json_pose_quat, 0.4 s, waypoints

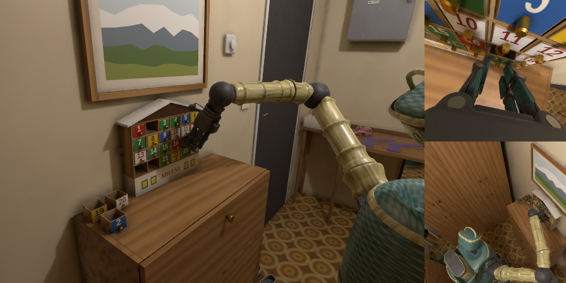R 733 -239 145, 48 -15 -87, -29 -96 1, 29. Camera 368 634 468, 30 -90 -32, -94 -33 3
{"arm": {"position": [0.733, -0.239, 0.145], "rotation": [0.040, 0.956, -0.140, 0.256], "gripper": 0.029}}

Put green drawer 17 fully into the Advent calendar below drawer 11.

{"arm": {"position": [0.751, -0.245, 0.146], "rotation": [0.040, 0.956, -0.140, 0.255]}}
